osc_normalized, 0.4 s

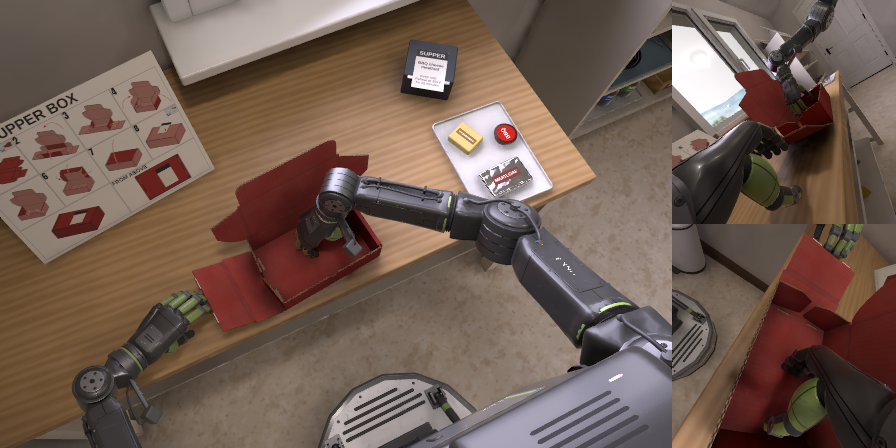R 507 0 814, -6 -38 -92, 14 91 -39, 73, tips 15 3 124, 21 90 126, 4 92 125, -12 91 122, -27 93 108. L 464 314 835, 24 -49 -84, -36 76 -55, 54, tips 15 -12 124, 21 -80 125, 4 -81 125, -13 -82 121, -27 -85 109. Base. Camera 148 165 1885, 34 -17 -92, -42 -91 1

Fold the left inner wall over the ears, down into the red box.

[0.000, 0.000, 0.000, 0.000, 0.000, 0.000, -0.77, 0.000, 0.000, 0.000, -0.003, 0.000, -0.007, 0.000, -0.007, -0.002, 0.000, 0.000, 0.000, 0.000, 0.000, 0.000, 0.048, -0.234, 0.103, -0.117, -0.059, -0.028, -0.16, 0.000, 0.000, 0.000, -0.001, -0.009, 0.000, 0.000, 0.000, 0.000, 0.000, 0.000, 0.000, 0.000, 0.000, 0.000, 0.000, 0.001, 0.002]
